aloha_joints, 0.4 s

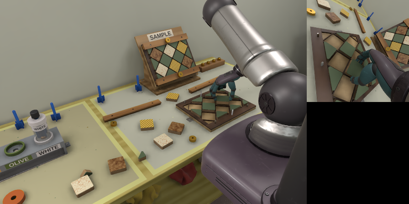R joints 19 69 -47 86 -92 -79 38, 465 -291 41, 0 0 -100, 71 71 0, 51, tips 15 11 124, 24 77 125, 6 77 125, -10 43 56, -22 42 50. Torso joints 725. Base. Camera -134 464 610, 72 -45 -53, -55 -83 -4
[0.326, 1.210, -0.816, 1.494, -1.613, -1.387, 0.658, 0.53, 0.015, 0.011, 0.124, 0.024, 0.077, 0.125, 0.006, 0.077, 0.125, -0.010, 0.043, 0.056, -0.022, 0.042, 0.050, 0.725, 0.000, 0.000, 0.000]

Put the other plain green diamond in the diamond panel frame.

[0.252, 1.188, -0.839, 1.571, -1.575, -1.277, 0.597, 0.38, 0.016, 0.023, 0.123, 0.023, 0.069, 0.124, 0.006, 0.071, 0.124, -0.011, 0.043, 0.056, -0.021, 0.041, 0.051, 0.725, 0.000, 0.000, 0.000]
